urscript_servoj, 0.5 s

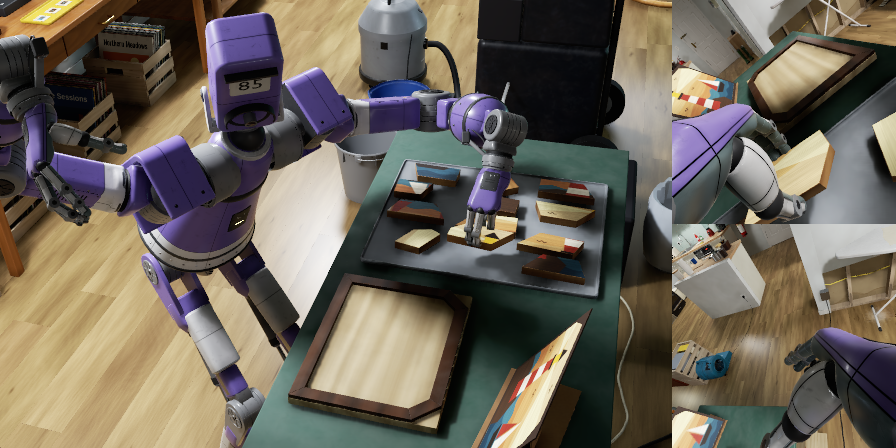R joints 70 123 17 88 117 -96 96, 326 -423 503, 62 53 -57, 40 -85 -35, 96, tips 15 -12 123, 21 106 124, 4 106 125, -13 107 122. L joints 80 72 -33 102 108 -81 -43, 470 300 81, 1 -2 -100, -37 93 -2, 49, tips 16 -15 125, 24 -78 125, 7 -79 126, -10 -40 58. Torso joints 351. Base. Camera 1307 -862 1151, -60 54 -59, 70 72 -4
servoj([1.2235, 2.1452, 0.2890, 1.5382, 2.0507, -1.6743, 1.6793]) # right
rq_move(0) # right
set_thumb([0.015, -0.012, 0.123]) # right
set_index([0.021, 0.106, 0.124]) # right
set_middle([0.004, 0.106, 0.125]) # right
set_ring([-0.013, 0.107, 0.122]) # right
servoj([1.3891, 1.2583, -0.5686, 1.7874, 1.8777, -1.4051, -0.7550]) # left
rq_move(125) # left
set_thumb([0.016, -0.015, 0.125]) # left
set_index([0.024, -0.078, 0.125]) # left
set_middle([0.007, -0.079, 0.126]) # left
set_ring([-0.010, -0.040, 0.058]) # left
set_torso([0.351])
set_base([0.000, 0.000, 0.0000])

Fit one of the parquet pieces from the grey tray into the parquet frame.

servoj([1.2257, 2.1427, 0.2870, 1.5410, 2.0491, -1.6743, 1.6801]) # right
servoj([1.8202, 0.9754, -0.6132, 1.5704, 1.9390, -1.8343, -0.7769]) # left
rq_move(163) # left
set_thumb([0.017, -0.037, 0.120]) # left
set_index([0.022, -0.067, 0.124]) # left
set_middle([0.006, -0.067, 0.123]) # left
set_ring([-0.010, -0.041, 0.057]) # left
set_base([0.000, 0.000, 0.0003])
